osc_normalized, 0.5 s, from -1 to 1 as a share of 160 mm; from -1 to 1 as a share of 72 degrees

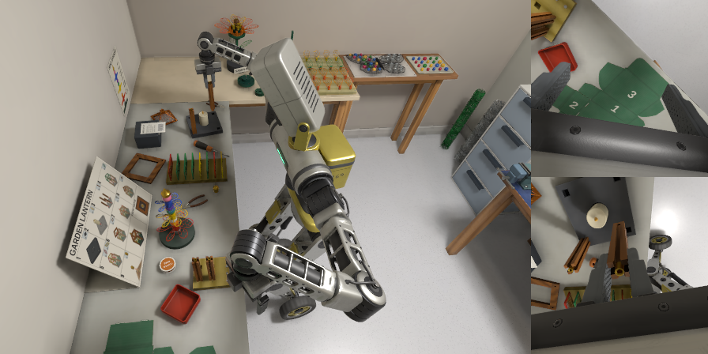R 246 -622 1055, -1 1 -100, -100 -2 1, 20. L 334 396 1141, 0 0 -100, -33 94 0, 110. Base. Camera 419 693 1925, -23 -61 -76, -96 29 5

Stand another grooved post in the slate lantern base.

[-0.087, -0.442, -0.395, -0.003, -0.002, 0.015, 0.81, 0.000, 0.000, 0.000, 0.000, 0.000, 0.000, -1.00, 0.000, 0.000, 0.000]
